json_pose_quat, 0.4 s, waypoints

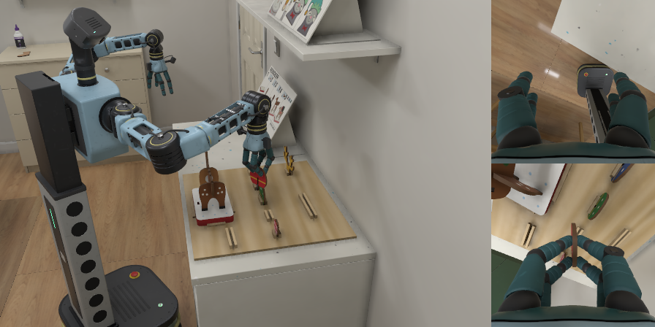R 353 -528 179, 1 -1 -100, 100 6 1, 0, tips 19 -6 130, 19 10 131, -19 9 130, -19 -6 130. L 459 278 218, 0 0 -100, 0 -100 0, 112, tips 19 66 131, 19 -66 131, -19 -66 131, -19 66 131. Base. Camera -449 -1502 878, 54 70 -47, 78 -62 -2
{"right": {"position": [0.353, -0.528, 0.179], "rotation": [0.008, 0.684, 0.730, -0.001], "gripper": 0.000, "thumb": [0.019, -0.006, 0.130], "index": [0.019, 0.010, 0.131], "middle": [-0.019, 0.009, 0.130], "ring": [-0.019, -0.006, 0.130]}, "left": {"position": [0.459, 0.278, 0.218], "rotation": [0.000, -1.000, -0.001, 0.001], "gripper": 0.112, "thumb": [0.019, 0.066, 0.131], "index": [0.019, -0.066, 0.131], "middle": [-0.019, -0.066, 0.131], "ring": [-0.019, 0.066, 0.131]}, "base": [0.000, 0.000, 0.000]}

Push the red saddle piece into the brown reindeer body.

{"right": {"position": [0.307, -0.441, 0.219], "rotation": [0.001, 0.369, 0.929, -0.003], "thumb": [0.019, 0.019, 0.115], "index": [0.019, -0.027, 0.105], "middle": [-0.019, -0.024, 0.106], "ring": [-0.019, 0.026, 0.106]}}
